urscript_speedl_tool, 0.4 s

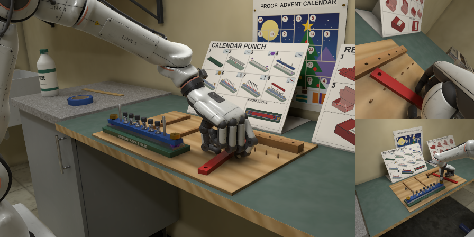R 112 363 859, 2 100 -2, 81 -3 -58, 21, tips 24 36 154, 24 97 156, 9 62 105, -14 57 93, -30 56 84. Base. Camera 1229, -1 28 96, 100 5 0

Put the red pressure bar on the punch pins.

speedl(in_tool([0.000, 0.000, 0.002, 0.00, 0.00, -0.01]), a=5)
rq_move(229)
set_thumb([0.003, 0.012, 0.002])
set_index([0.003, -0.012, 0.001])
set_middle([0.001, 0.000, 0.003])
set_ring([0.000, 0.000, 0.000])
set_little([0.001, -0.002, 0.003])
set_base([0.000, 0.000, 0.000])
